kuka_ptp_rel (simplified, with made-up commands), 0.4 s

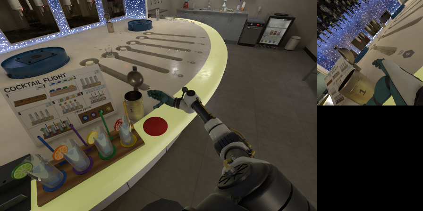R joints 19 44 71 122 -46 8, 577 -367 102, 34 94 -7, 94 -34 -1, 96, tips 15 -24 116, 21 118 117, 4 119 118, -12 119 115, -29 116 94. Torso joints 405. Base. Head -35 41. Camera 64 -55 595, 60 -43 -67, -58 -81 0

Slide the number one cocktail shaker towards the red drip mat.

PTP_REL {A1 0.09, A2 -4.75, A3 4.39, A4 -7.91, A5 3.24, A6 4.69}
